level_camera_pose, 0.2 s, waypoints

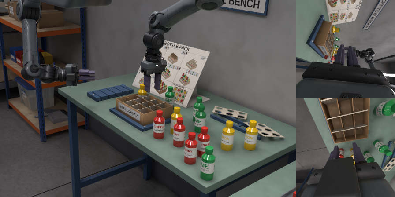R 32 533 1470, 0 100 1, 79 -1 61, 44. L -247 535 1630, 100 0 4, 0 -100 0, 14. Base. Camera 704, 1 37 93, 100 -3 0
R508633617500600501579499561044 L438634658600500504500400500014 B500500500

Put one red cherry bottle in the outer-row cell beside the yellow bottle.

R511634605500600500579500561044
